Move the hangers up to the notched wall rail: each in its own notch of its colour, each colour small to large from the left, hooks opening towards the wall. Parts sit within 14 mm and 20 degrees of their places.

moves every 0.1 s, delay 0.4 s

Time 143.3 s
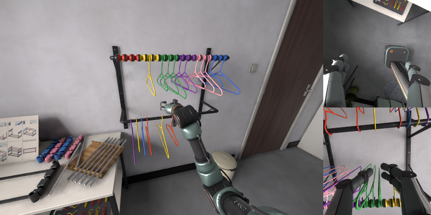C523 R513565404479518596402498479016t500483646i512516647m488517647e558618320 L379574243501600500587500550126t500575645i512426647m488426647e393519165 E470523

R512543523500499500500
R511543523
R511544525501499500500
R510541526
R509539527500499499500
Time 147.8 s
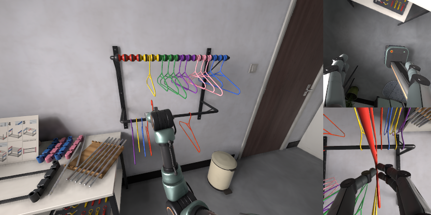C523 R489573396481538590403504478001t500490645i512507647m488508647e522622309 L379574243501600500587500550126t500575645i512426647m488426647e393519165 E470523

R475452509504500502500
R476454509504500503500
R476454510505500503500
R475452511506500503500
R475453512505500503500
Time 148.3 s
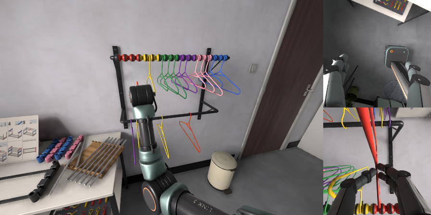C523 R472548399479533592403503477001t500490645i512507647m488508647e502601313 L379574243501600500587500550126t500575645i512426647m488426647e393519165 E470523

R477454514505500503500
R479457516506500502500
R483467519505500502500
R489477520504500502500
R496488513
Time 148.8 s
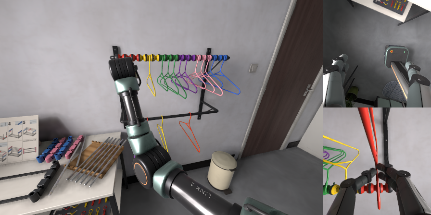C523 R459526405478526594403500477000t500490645i512506647m488509647e496579317 L379574243501600500587500550126t500575645i512426647m488426647e393519165 E470523

R500497504501500501500
R502500500
hold
hold
hold
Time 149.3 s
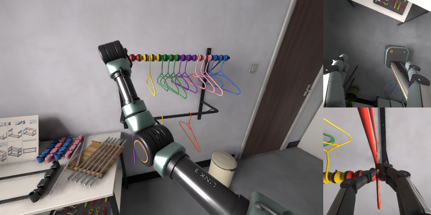C523 R450510414478518596402499478000t500490645i512506647m488509647e497560320 L379574243501600500587500550126t500575645i512426647m488426647e393519165 E470523

hold
R503499500
hold
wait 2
R500500511501499501500
R498501522502498501500
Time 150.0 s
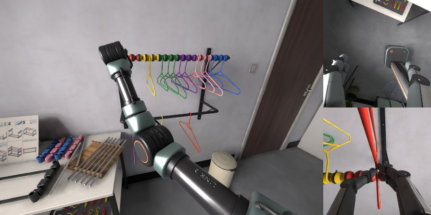C523 R451510415478518596402499478000t500490645i512506647m488509647e497561320 L379574243501600500587500550126t500575645i512426647m488426647e393519165 E470523

R498504523
R498507517501499501500
R498512511
R500516506
R501516504501500500500
R501514504
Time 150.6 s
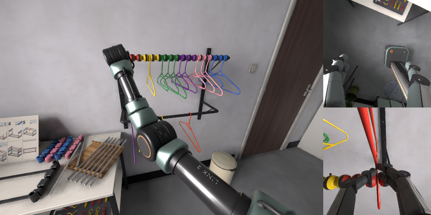C523 R449511422477516596403498477000t500490645i512506647m488509647e500557322 L379574243501600500587500550126t500575645i512426647m488426647e393519165 E470523

R502507502
hold
hold
hold
hold
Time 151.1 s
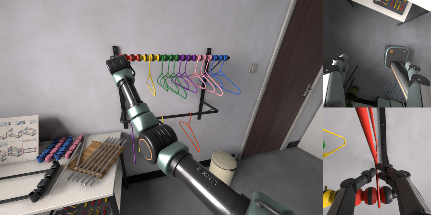C523 R448519426476515596403498476000t500490645i512506647m488509647e500562323 L379574243501600500587500550126t500575645i512426647m488426647e393519165 E470523

hold
Rt500503499i500498499m500497499
Rt500499500i500499500m500499500
R502499498t500498500i500502500m500502500
Rt500498500i500503500m500503500
Rt500497500i500504500m500504500
Rt500495500i500509500m500506500
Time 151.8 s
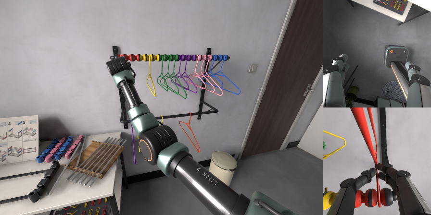C523 R448520427476514596403498476001t500490645i512506647m488509647e501563323 L379574243501600500587500550126t500575645i512426647m488426647e393519165 E470523

hold
Ri500505500
hold
hold
hold
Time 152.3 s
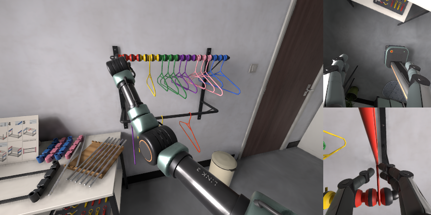C523 R448520426476514596403498476012t500485646i512513647m488514647e500563323 L379574243501600500587500550126t500575645i512426647m488426647e393519165 E470523

hold
hold
R504498492
R506497484
R508496475
R511495470
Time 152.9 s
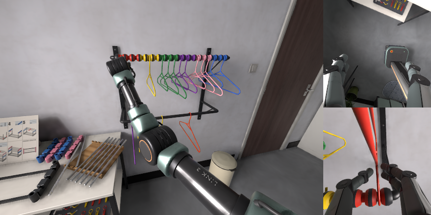C523 R448520426476514596403498476016t500483646i512516647m488516647e500563323 L379574243501600500587500550126t500575645i512426647m488426647e393519165 E470523

R519499470499498500500
R527506474499497500500
R534518480499497500500
R537529484498496499500
R533539489498496499500
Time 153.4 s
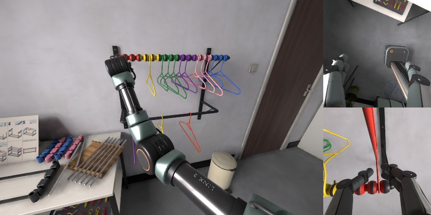C523 R451518416476514596403498476016t500483646i512516647m488516647e498570321 L379574243501600500587500550126t500575645i512426647m488426647e393519165 E470523

R526545493499497499500
R516551497499498499500
R508553500499498500500
R502551504
R498551507500499500500
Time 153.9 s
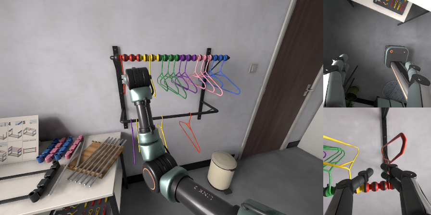C523 R466530405469517594405498469016t500483646i512516647m488516647e503591319 L379574243501600500587500550126t500575645i512426647m488426647e393519165 E470523

R495552509499499499500
R494551510
R492552510
R491551510500499500500
R490550509
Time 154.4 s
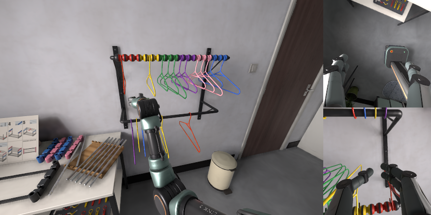C523 R470559406466518592406499466016t500483646i512516647m488516647e512613311 L379574243501600500587500550126t500575645i512426647m488426647e393519165 E470523

R490549510500500500500
R488549510500501500500
R486548509501502500500
R483548511501504500500
R482541513501504500500
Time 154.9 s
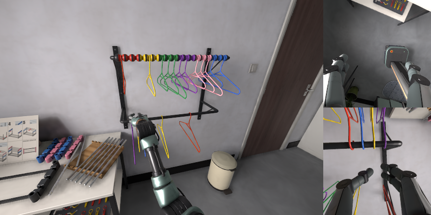C523 R465585412465519592406499465016t500483646i512516647m488516647e517623303 L379574243501600500587500550126t500575645i512426647m488426647e393519165 E470523

R483532516501504500500
R488522517502505500500
R494510511
hold
hold
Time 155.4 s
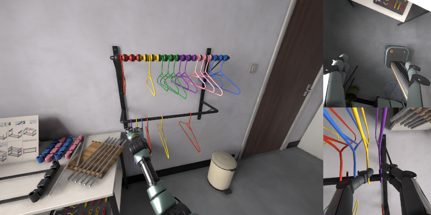C523 R456614419470518594405500469016t500483646i512516647m488516647e515624300 L379574243501600500587500550126t500575645i512426647m488426647e393519165 E470523

hold
hold
hold
R500500507500501501500t500505500i500495500m500494500
R499500512500502501500
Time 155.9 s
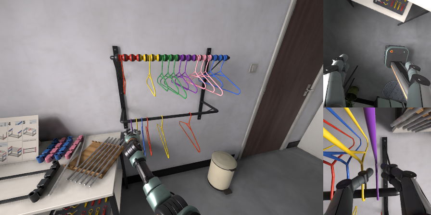C523 R452620424474516595404500474016t500483646i512516647m488516647e513620303 L379574243501600500587500550126t500575645i512426647m488426647e393519165 E470523

R499500509t500505500i500494500m500494500
R500500503499501500500t500505500i500494500m500494500
Rt500505500i500494500m500494500
Rt500501500i500494500m500494500
Rt500503498i500497498m500497498
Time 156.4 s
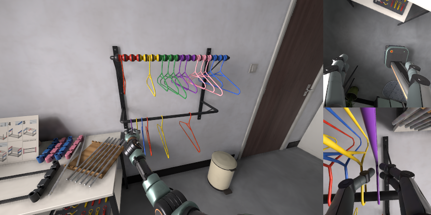C523 R452621427476516596403500476008t500487646i512512647m488512647e512618306 L379574243501600500587500550126t500575645i512426647m488426647e393519165 E470523

Rt500507496i500496497m500495497
Rm500497497
Rt500508497i500496498m500495498
hold
R501498499i500495498m500494498
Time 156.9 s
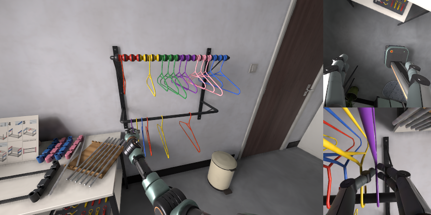C523 R452621427476517596403500476002t500489646i512508647m488508647e512617307 L379574243501600500587500550126t500575645i512426647m488426647e393519165 E470523

hold
hold
hold
R502491498
R502484496
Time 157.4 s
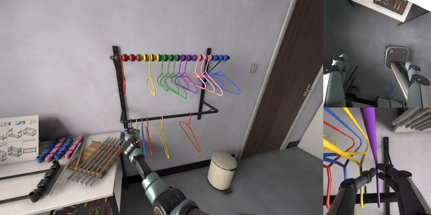C523 R451621427476517596403500476001t500490645i512508647m488508647e511617307 L379574243501600500587500550126t500575645i512426647m488426647e393519165 E470523

R503479492
R505477488
R506480481499500500500
R508483476498500500500
R511481477495495500500
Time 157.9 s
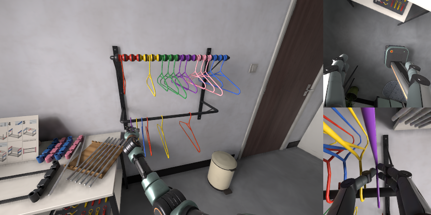C523 R452617426476517596403500476001t500490645i512508647m488508647e511617306 L379574243501600500587500550126t500575645i512426647m488426647e393519165 E470523

R515476479492490500500
R518471475491488500500
R522468468491488499500
R525466464492489498500
R528467463494492498500
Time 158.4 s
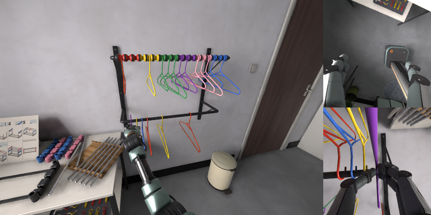C523 R455606415471523593404498471001t500490645i512508647m488508647e512622299 L379574243501600500587499550126t500575645i512426647m488426647e394519165 E470523

R532469465495494498500
R535470468495496498500
R539470472496498499500
R543471476496499499500
R546473482497500498500
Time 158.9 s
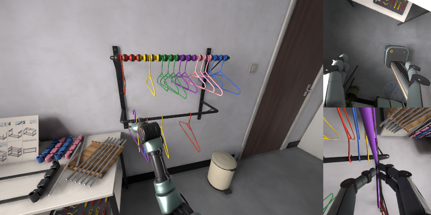C523 R467589397455536582412495454001t500490645i512508647m488508647e518626300 L379574243501600500587500550126t500575645i512426647m488426647e393519165 E470523

R550472487497502498500
R550472493497503499500
R550471496498503499500
R549471499498503498500
R549470501497504498500
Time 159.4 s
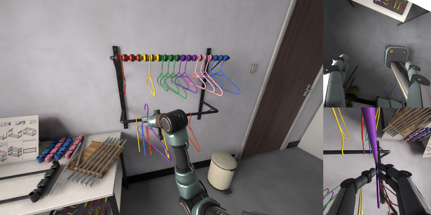C523 R488575383453542578413496450001t500490645i512508647m488508647e534623312 L379574243501600500587499550126t500575645i512426647m488426647e393519165 E470523

R547470504497505498500
R547469506497505497500
R547471509496505497500
R547473512496505497500
R546475515496505498500
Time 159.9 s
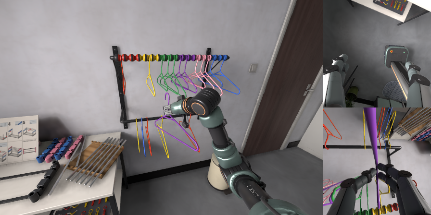C523 R512561381459547578410496456001t500490645i512508647m488508647e573603328 L379574243501600500587500550126t500575645i512426647m488426647e393519165 E470523

R547477518497505498500
R547479521498505498500
R545479524500505499500
R539478529503505500500
R531475534505504501500
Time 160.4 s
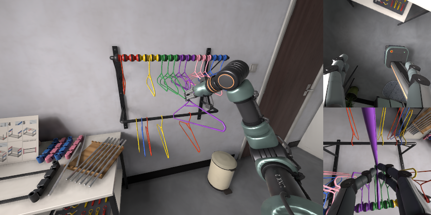C523 R540545388470555578406498466001t500490645i512508647m488508647e596581326 L379574243501600500587500550126t500575645i512426647m488426647e393519165 E470523

R518471538509503502500
R504468540512503502500
R494467540514502503500
R487467539515502504500
R485469540515502504500
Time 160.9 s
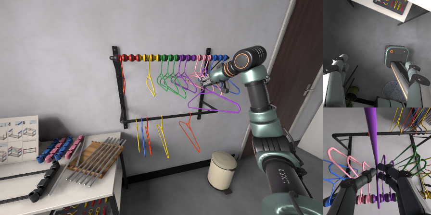C523 R561532405476552582404499472001t500490645i512508647m488508647e596574328 L378574243500600500587500550126t500575645i512426647m488426647e393519165 E470523

R486473540514502503500
R487479537512502503500
R490485529509502502500
R494490517506501501500
hold
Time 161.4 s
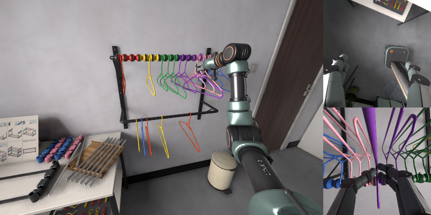C523 R558515428476529592403499475001t500490645i512508647m488508647e576570338 L379574243500600500587500550126t500575645i512426647m488426647e393519165 E470523

hold
hold
hold
hold
R499499499
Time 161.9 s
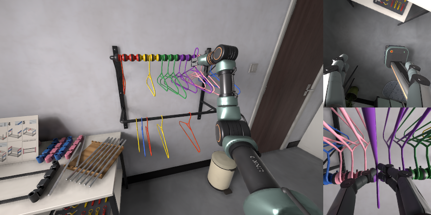C523 R554510439477519595403499477001t500490645i512508647m488508647e567566340 L379574243501600500587500550126t500575645i512426647m488426647e393519165 E470523

hold
hold
hold
R496499511499500500500
R492500522498500499500
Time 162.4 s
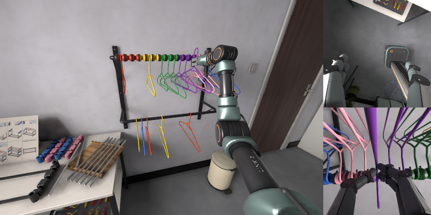C523 R554510439477519595403499477001t500490645i512508647m488508647e567566340 L379574243501600500587500550126t500575645i512426647m488426647e393519165 E470523

R492502521
R495506515499500499500
R499512509
R500516505
R501516503
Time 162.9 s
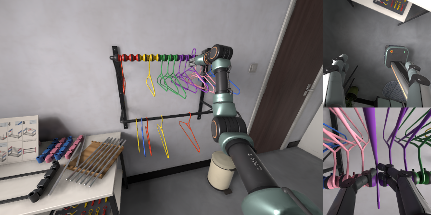C523 R552511445477521595403499476001t500490645i512508647m488508647e563562341 L379574243500600500587500550126t500575645i512426647m488426647e393519165 E470523

R500513503
R500507501
hold
hold
hold
